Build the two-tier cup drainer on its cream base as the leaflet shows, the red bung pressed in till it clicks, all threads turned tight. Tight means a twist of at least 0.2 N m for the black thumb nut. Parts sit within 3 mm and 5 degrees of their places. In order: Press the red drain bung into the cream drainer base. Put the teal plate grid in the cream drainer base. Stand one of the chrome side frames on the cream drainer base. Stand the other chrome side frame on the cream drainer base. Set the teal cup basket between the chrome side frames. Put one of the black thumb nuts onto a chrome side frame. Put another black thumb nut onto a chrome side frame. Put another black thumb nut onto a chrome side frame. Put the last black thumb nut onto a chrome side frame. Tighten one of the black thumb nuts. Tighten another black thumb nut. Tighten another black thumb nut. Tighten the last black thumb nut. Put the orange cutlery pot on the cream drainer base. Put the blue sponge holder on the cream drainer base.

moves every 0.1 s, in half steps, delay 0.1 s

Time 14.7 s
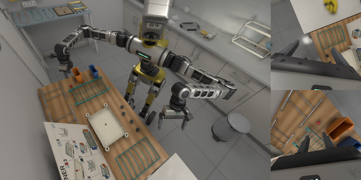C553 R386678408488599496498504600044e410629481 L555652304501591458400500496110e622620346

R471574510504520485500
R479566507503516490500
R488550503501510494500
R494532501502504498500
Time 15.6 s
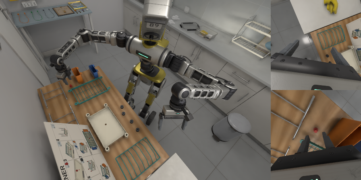C553 R379697411500600500514500599044e409634476 L555652304501591458400500496110e622620346

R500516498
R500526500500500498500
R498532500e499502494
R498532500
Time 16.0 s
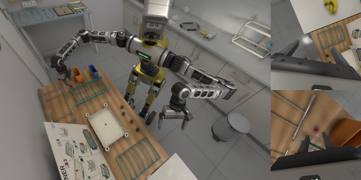C553 R379701410501600500514500599044e409635475 L555652304501591458400500496110e622620346

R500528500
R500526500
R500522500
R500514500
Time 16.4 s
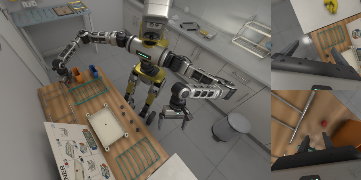C553 R379707410501600500514500599044e409636474 L555652304501591458400500496110e622620346

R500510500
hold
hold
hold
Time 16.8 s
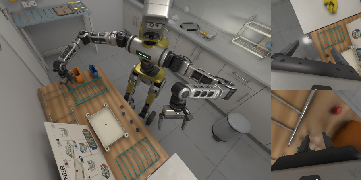C553 R379709410501600500514500599044e409637474 L555652304501591458400500496110e622620346

R500488500
R500474500
R500458500
R500448500
